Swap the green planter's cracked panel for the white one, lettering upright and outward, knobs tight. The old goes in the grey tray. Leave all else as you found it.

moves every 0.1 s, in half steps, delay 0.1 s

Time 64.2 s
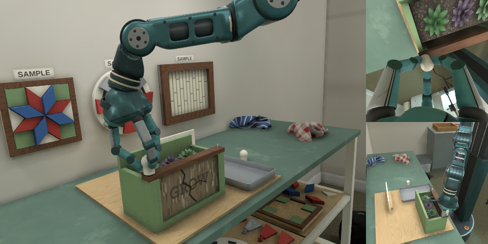C512 R478546381527596500596473497023t500480653i517510652m483510652e543471390

R500500502498510500500t500502499i497498499m503499499
R500500502498526500500t500499500i501500500m499500500
R502500504498564498500t500499500i501501500
R502500504498600498500t500498500i502501500m499501500
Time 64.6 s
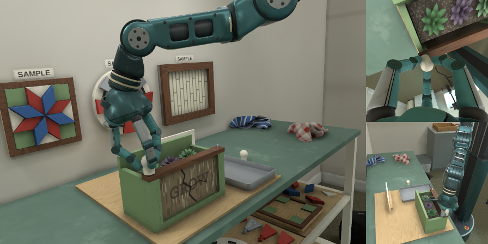C512 R478546381527596497596473489025t500479653i518510652m482511652e543471390

R502500502500616500500t500498500i503502500m499501500
R502498502500620500500i502501500
R504498500500620500500m500500499
R504500500500618500500
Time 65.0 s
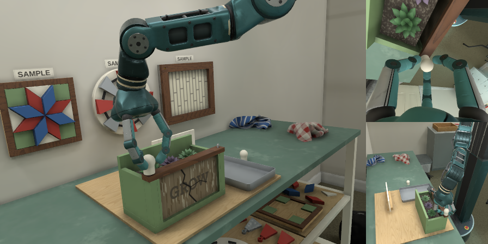C512 R478546381517596478557472423030t500476653i520512652m480512653e542469390

R504500500500618500500t500499500
R504500500500618500500
R504500498500618500500
R504500496500620500500i501500500m499500500
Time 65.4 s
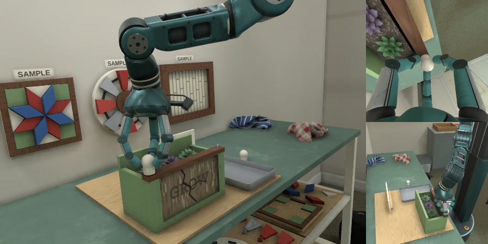C512 R479546381492596473476472407031t500475653i520512652m480512652e542469390

R502498496500620500500
R502498498500618498500t500501499
R502498498498618498500
R500500498498618500500
